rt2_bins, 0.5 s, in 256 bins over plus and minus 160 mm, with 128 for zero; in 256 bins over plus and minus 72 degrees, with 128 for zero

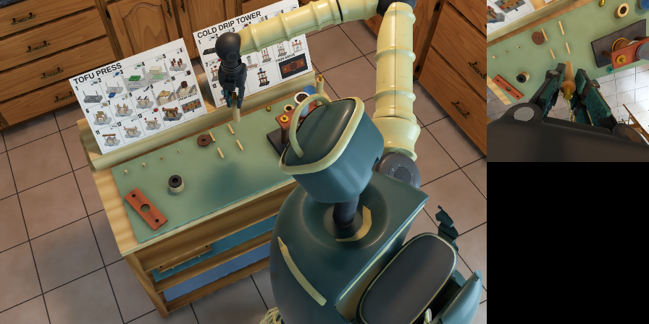R 659 -253 323, 0 1 -100, -83 -55 0, 20. Base. Camera -193 465 1627, 42 -36 -83, -71 -70 -6

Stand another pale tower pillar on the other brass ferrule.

0 78 56 158 128 128 128 232 128 128 128
